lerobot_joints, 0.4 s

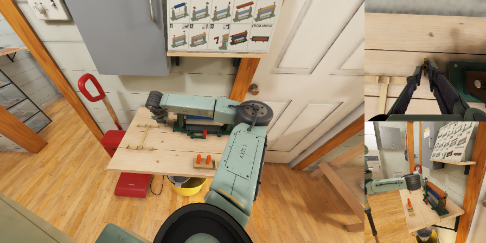R joints 17 99 -93 111 -109 77 78, 696 327 29, 42 16 -89, 34 -94 0, 16. Torso joints 605. Base. Head 21 43. Camera 233 30 539, 68 26 -69, 36 -93 0
{"j1.pos": 17.1, "j2.pos": 99.0, "j3.pos": -92.5, "j4.pos": 110.7, "j5.pos": -108.5, "j6.pos": 77.4, "j7.pos": 77.7, "grip.pos": 13, "t1.pos": 604.8, "forward.pos": 0.0, "left.pos": 0.0, "turn_left.pos": 0.0, "pan.pos": 21.1, "tilt.pos": 43.4}

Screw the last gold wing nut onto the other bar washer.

{"j1.pos": 17.1, "j2.pos": 99.0, "j3.pos": -92.6, "j4.pos": 110.7, "j5.pos": -108.6, "j6.pos": 77.4, "j7.pos": 77.7, "grip.pos": 0, "t1.pos": 604.8, "forward.pos": 0.0, "left.pos": -0.1, "turn_left.pos": 0.0, "pan.pos": 21.0, "tilt.pos": 43.3}
